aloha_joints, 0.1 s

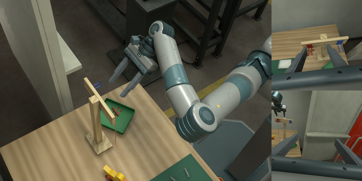R joints 75 33 -25 142 -106 74 35, 462 -18 1357, 47 87 -18, 88 -46 10, 128. L joints 34 111 -14 125 -106 111 103, 341 690 1233, 6 68 -73, 100 -9 1, 67. Torso joints 712. Camera -194 1107 2175, 42 -40 -82, -64 -77 5
[0.590, 1.938, -0.236, 2.182, -1.844, 1.931, 1.790, 0.52, 1.308, 0.571, -0.435, 2.485, -1.855, 1.296, 0.610, 1.00, 0.712]

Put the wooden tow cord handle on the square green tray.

[0.703, 2.057, -0.488, 2.277, -1.834, 1.768, 1.849, 0.52, 1.308, 0.570, -0.436, 2.484, -1.856, 1.297, 0.610, 1.00, 0.712]
